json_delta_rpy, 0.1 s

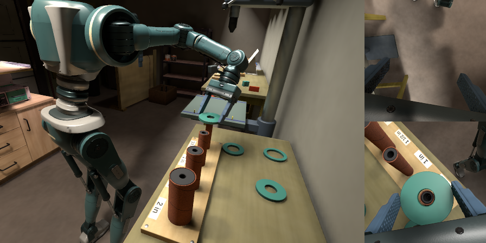R 190 -513 151, -53 11 -84, 20 98 0, 82. L 334 54 241, 0 0 -100, 0 100 0, 110. Base. Camera -367 -781 408, 74 52 -43, 59 -80 6

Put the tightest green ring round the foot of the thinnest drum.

{"right": {"position": {"x": -0.1, "y": -0.1, "z": -6.0}, "grip": 0.69}}
